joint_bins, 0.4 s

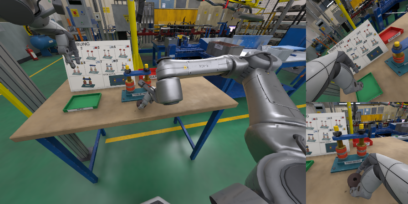R joints 85 65 -65 134 -127 82 -46, 543 -98 38, 31 52 -80, 86 -52 0, 28, tips 13 17 134, 16 75 135, 7 47 74, -11 43 66. L joints 112 66 -78 111 88 -79 67, 641 147 234, 0 0 -100, -100 10 0, 18, tips 15 -27 134, 17 -75 136, 7 -47 80, -11 -43 71. Torso joints 510. Base. Camera 138 -26 370, 74 -24 -63, -30 -95 0

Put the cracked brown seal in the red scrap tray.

150 141 145 95 170 122 88 32 127 128 129 128 128 128 128 128 124 128 129 124 128 128 128 128 128 128 128 42 128 128 128 128 128 128 128 128 128 128 128 128 128 128 128 128
